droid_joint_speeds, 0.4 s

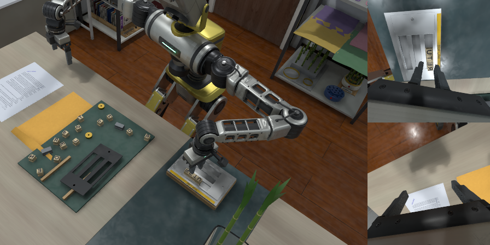R joints 97 87 -93 115 -88 94 -150, 350 -400 121, 0 0 -100, 3 100 0, 110. L joints 73 93 -73 128 -89 90 117, 304 369 102, 0 0 -100, 99 -15 0, 27. Torso joints 301. Base. Camera 846 677 1075, -52 -38 -77, -70 70 13

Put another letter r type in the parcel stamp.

[0.00, 0.00, 0.00, 0.00, 0.00, 0.00, 0.00, 0.00, 0.04, -0.43, -0.04, 0.24, -0.09, 0.08, -0.95, 0.75, 0.000, 0.000, 0.000, 0.000]
